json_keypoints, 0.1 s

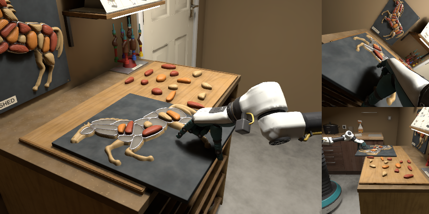R 500 -426 32, 19 -16 -97, 72 -64 25, 79, tips 18 -20 120, 15 105 124, 7 44 75, -10 40 66, -21 39 60. Base. Camera 723 134 471, -19 -86 -47, -98 22 -1
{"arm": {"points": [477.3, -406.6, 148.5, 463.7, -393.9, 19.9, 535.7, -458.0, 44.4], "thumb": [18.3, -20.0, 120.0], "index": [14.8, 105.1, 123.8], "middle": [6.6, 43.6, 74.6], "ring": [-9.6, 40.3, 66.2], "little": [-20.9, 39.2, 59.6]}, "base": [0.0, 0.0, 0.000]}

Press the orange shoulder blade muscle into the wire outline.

{"arm": {"points": [491.7, -420.6, 148.6, 486.1, -415.7, 22.3, 544.0, -466.7, 43.1], "thumb": [13.7, 11.1, 127.3], "index": [14.9, 105.3, 123.7], "middle": [6.5, 43.6, 74.7], "ring": [-9.6, 40.3, 66.3], "little": [-20.6, 39.2, 59.7]}, "base": [-0.1, 0.1, 0.000]}
